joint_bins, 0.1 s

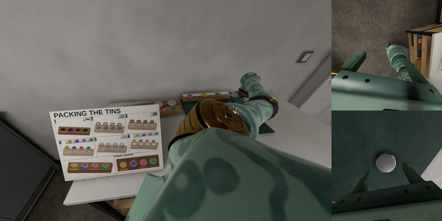R joints 118 133 -90 43 104 -109 66, -152 -775 73, 1 0 -100, -86 51 0, 84. L joints 163 60 -137 119 158 -109 82, 359 309 329, 0 0 -100, 0 -100 0, 110. Torso joints 368. Base. Head -70 39. Camera 85 -81 535, 27 -73 -63, -94 -34 0

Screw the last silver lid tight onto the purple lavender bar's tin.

134 125 123 120 122 135 121 195 128 128 128 128 128 128 128 255 128 128 128 128 128 128
